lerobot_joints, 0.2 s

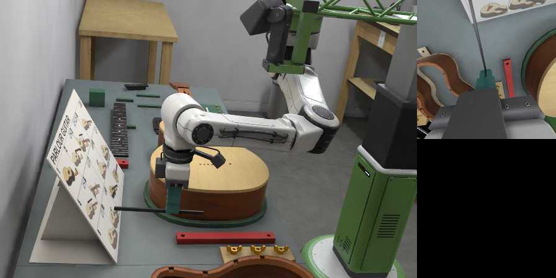R joints -89 80 77 75 -76 -99 20, 698 431 1008, 1 1 -100, -7 -100 -1, 3. Torso joints 443. Base. Camera 852 1391 1624, -20 -89 -41, -98 16 12
{"j1.pos": -88.6, "j2.pos": 80.0, "j3.pos": 77.2, "j4.pos": 74.8, "j5.pos": -76.3, "j6.pos": -99.0, "j7.pos": 20.1, "grip.pos": 3, "t1.pos": 442.5, "forward.pos": 0.0, "left.pos": 0.0, "turn_left.pos": 0.0}

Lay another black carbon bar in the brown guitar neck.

{"j1.pos": -89.6, "j2.pos": 79.3, "j3.pos": 78.5, "j4.pos": 86.5, "j5.pos": -78.6, "j6.pos": -100.3, "j7.pos": 16.7, "grip.pos": 0, "t1.pos": 440.7, "forward.pos": 0.0, "left.pos": 0.2, "turn_left.pos": 0.0}
